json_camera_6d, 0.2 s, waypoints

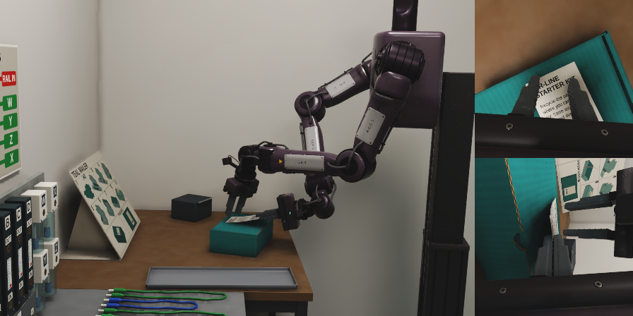R 74 191 1913, -94 19 30, -22 -97 -8, 0. L -13 175 1934, -27 88 39, 72 -9 69, 35. Base. Camera 589, 3 -99 -16
{"right": {"position": [0.074, 0.191, 1.913], "rotation": [-0.277, 0.146, -0.950, -0.221, -0.972, -0.085], "gripper": 0.000}, "left": {"position": [-0.013, 0.175, 1.934], "rotation": [-0.641, -0.470, 0.606, 0.717, -0.085, 0.692], "gripper": 0.035}, "base": [0.000, 0.000, 0.000]}

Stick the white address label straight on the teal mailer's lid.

{"right": {"position": [0.075, 0.195, 1.913], "rotation": [-0.285, 0.145, -0.948, -0.222, -0.972, -0.081], "gripper": 0.000}, "left": {"position": [-0.014, 0.194, 1.936], "rotation": [-0.637, -0.474, 0.608, 0.720, -0.083, 0.689], "gripper": 0.035}, "base": [0.000, 0.000, -0.001]}
